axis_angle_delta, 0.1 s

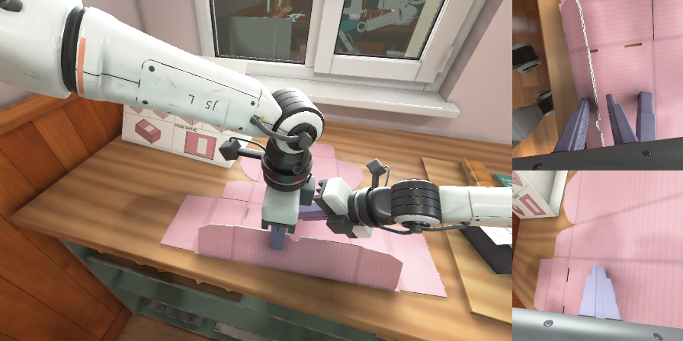R 490 -122 17, 50 56 -66, -23 -64 -73, 0. L 406 -75 61, 6 -1 -100, 96 -28 6, 30. Base. Camera 151 -8 454, 75 -7 -66, -9 -100 0

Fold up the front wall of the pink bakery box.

right position: -0.2 -0.1 -1.9; rotation: -0.64 0.76 -0.01 2.2; gripper: 0.0
left position: 2.6 -0.7 -1.5; rotation: -0.41 -0.91 0.09 0.9; gripper: 2.8
base: 0.0 0.0 0.0
